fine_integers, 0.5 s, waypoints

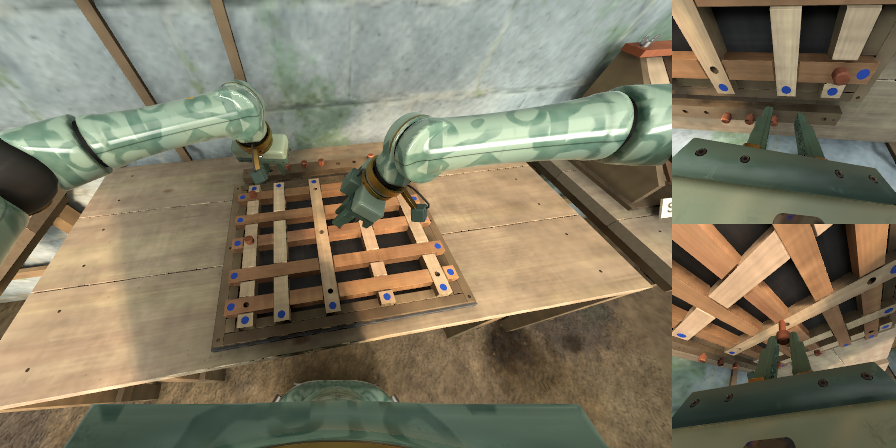R 464 -10 90, 13 48 -87, -97 23 -1, 17. L 633 157 70, 38 -3 -92, 7 100 0, 31. Base. Head 0 54. Camera 182 0 453, 59 0 -81, 0 -100 0
46397,-952,9047,-16692,21146,4322,1668,63270,15671,6995,962,27448,-166,3148,0,0,0,-4,9432

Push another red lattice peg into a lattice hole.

34304,756,7661,-20886,17862,5597,50,70346,14353,5880,2460,26791,-547,3148,-10,-4,1,-30,9451
